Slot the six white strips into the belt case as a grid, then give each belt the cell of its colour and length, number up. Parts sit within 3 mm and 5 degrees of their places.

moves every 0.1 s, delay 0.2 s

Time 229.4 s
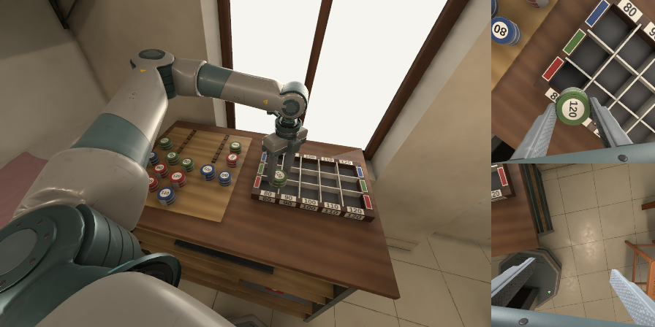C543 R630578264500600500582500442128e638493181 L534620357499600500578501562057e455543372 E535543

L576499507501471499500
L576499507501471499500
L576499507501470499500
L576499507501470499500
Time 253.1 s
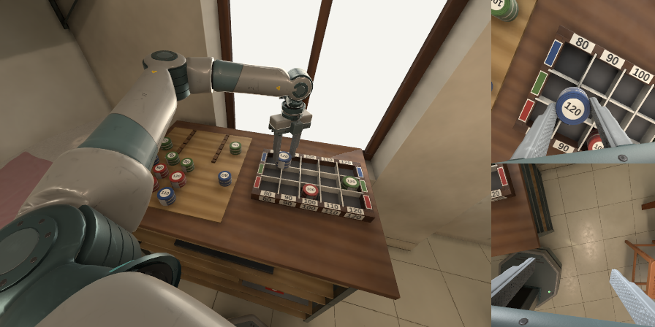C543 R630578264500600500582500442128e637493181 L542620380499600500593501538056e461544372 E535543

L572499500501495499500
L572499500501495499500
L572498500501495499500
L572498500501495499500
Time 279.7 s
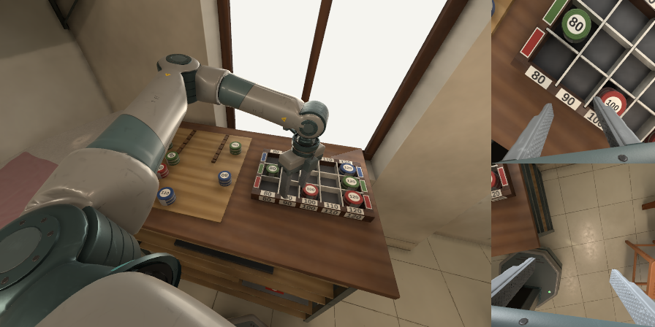C543 R630578264500600500582500442128e638493181 L534628348501600501585499553068e453546372 E535543

L421499501
L421500501e418503482
L422500502500499501500e420502476
L422500501
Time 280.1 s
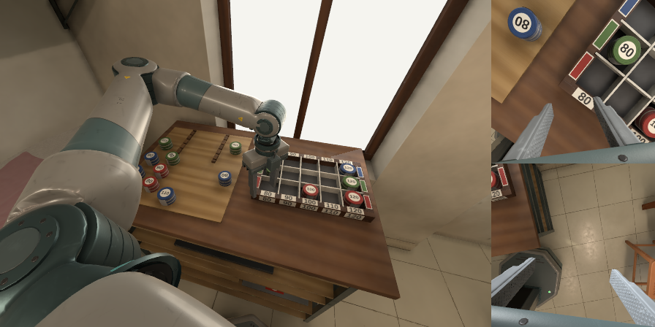C543 R630578264500600500582500442128e638493181 L509628349501600501585499553068e427548369 E535543

L423499501
L422499501
L422499501
L422500501e424513445
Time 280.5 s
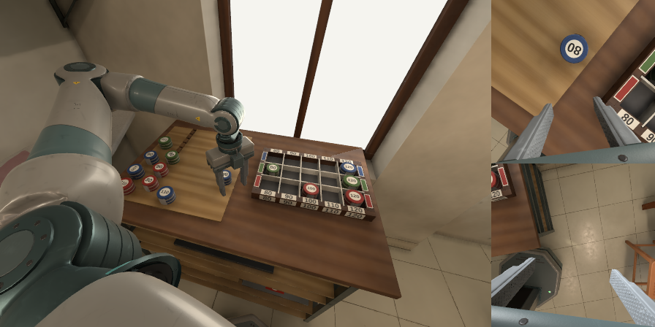C543 R630577265500600500582500442128e638492181 L485627350501600501584499554068e401549358 E535543

L423500501500499500500
L423499502
L423500501
L423499501
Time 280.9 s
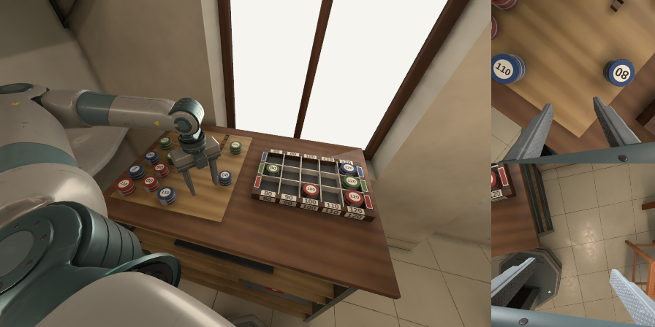C543 R630578265500600500582500442128e638493182 L460628351501600500584499555068e376555339 E535543

L428500501e456517431
L438501501e467516441
L455502500
L474502499
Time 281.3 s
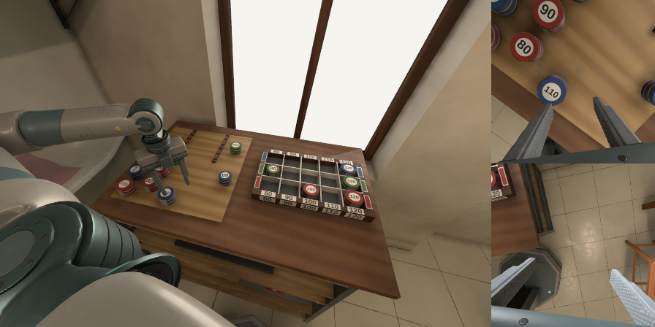C543 R630578265500600500582500442128e638493182 L437628352501600500584499555068e360560316 E535543

hold
hold
hold
hold
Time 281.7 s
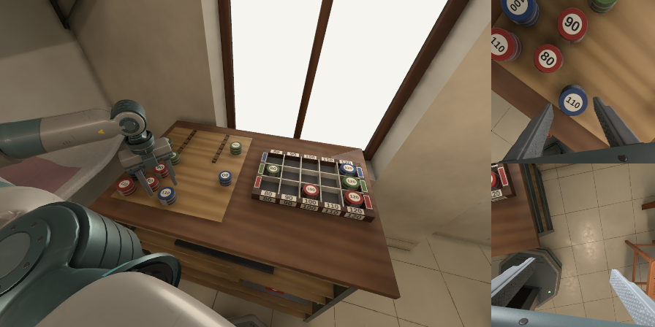C543 R630579265500600500582500442128e638493182 L431629352500600500584499555068e357562310 E535543

hold
hold
L501499499
L502499499
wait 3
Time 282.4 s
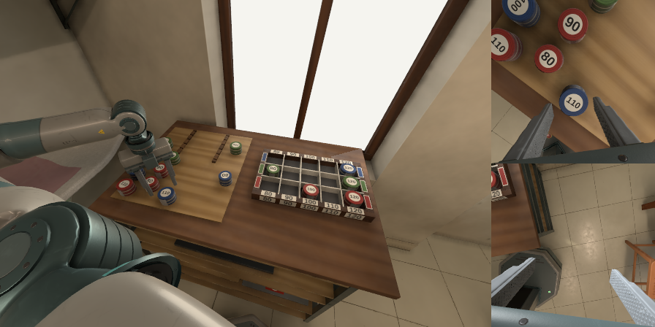C543 R630578265500600500582500442128e638493182 L431629352500600500584500555068e357562310 E535543

hold
L500506499
L500514499
L499520499
L500520499
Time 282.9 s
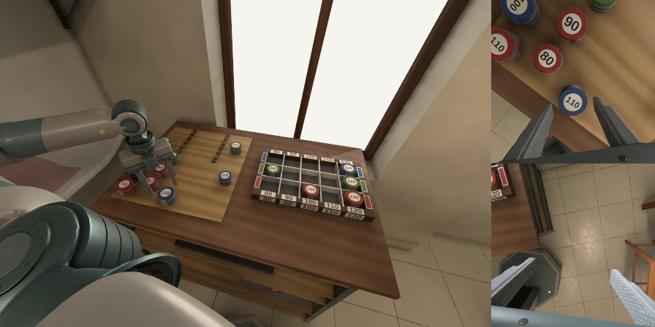C543 R630578265500600500582500442128e638493182 L431630352500600500584500555068e357562310 E535543

L500516499
L500511499
hold
hold
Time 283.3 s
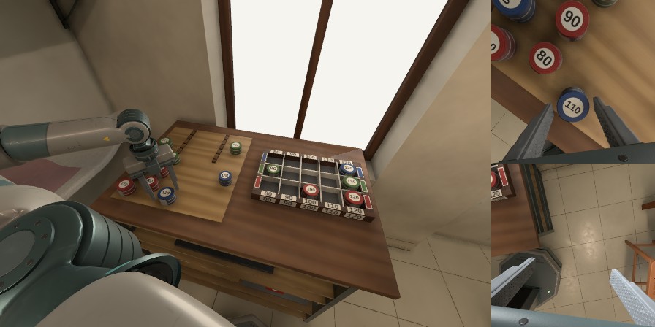C543 R630578265500600500582500442128e638493182 L431636352500600500584500555068e357561311 E535543

hold
hold
L500499499500499500479
hold
